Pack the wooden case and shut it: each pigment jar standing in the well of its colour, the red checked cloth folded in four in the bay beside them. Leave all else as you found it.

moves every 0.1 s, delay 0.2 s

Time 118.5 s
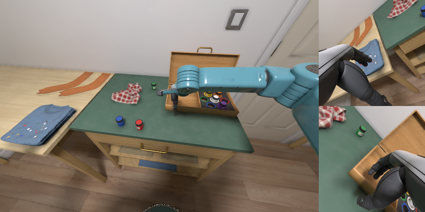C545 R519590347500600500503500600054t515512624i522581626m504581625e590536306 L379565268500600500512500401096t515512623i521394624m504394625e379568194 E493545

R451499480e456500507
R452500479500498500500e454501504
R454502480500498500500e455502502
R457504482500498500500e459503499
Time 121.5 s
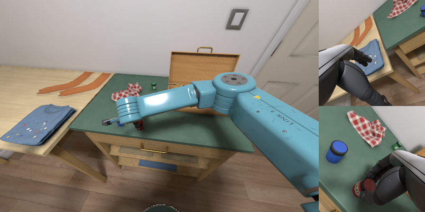C545 R477603330500600500497500600030t515523625i521568626m504569625e551544310 L379565268500600500512500401096t515512623i521394624m504394625e379568194 E493545

Ri500489497
hold
hold
R500490500
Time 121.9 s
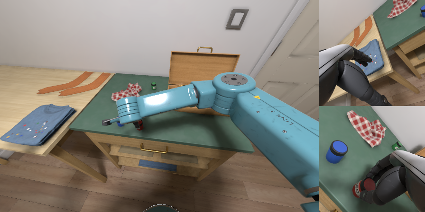C545 R477603330500600500497500600029t515524624i522568626m504568625e551544310 L379565268500600500512500401096t515512623i521394624m504394625e379568194 E493545

R500478500e502485501
R501467500e503479501
R504463501e506479501
R514468505e515482501
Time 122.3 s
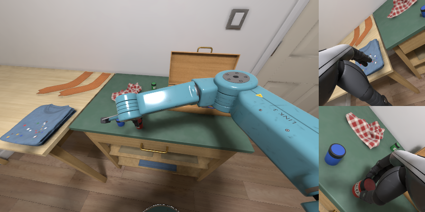C545 R477599330500600500497500600029t515524625i522567626m504568625e551541310 L379565268500600500512500401096t515512623i521394624m504394625e379568194 E493545

R526477510500501500500
R538488514500502500500
R547496516499502500500
R551499518499502500500e549498497
